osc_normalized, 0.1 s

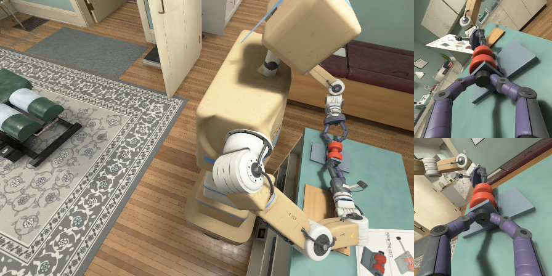R 406 74 911, -11 98 -18, 82 -2 -57, 19, tips 0 -18 145, 0 18 146. L 406 214 911, 14 -98 -15, -69 1 -72, 21, tips 0 19 145, 0 -18 146. Base. Camera 22 -482 1656, -19 53 -82, 93 37 2

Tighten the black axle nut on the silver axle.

[0.001, 0.001, 0.004, 0.000, 0.012, -0.004, 0.92, 0.000, 0.000, 0.000, 0.000, 0.000, 0.000, 0.002, -0.001, 0.004, -0.001, -0.023, 0.003, 0.90, 0.000, 0.000, 0.000, 0.000, 0.000, 0.000, 0.000, 0.000, 0.000]
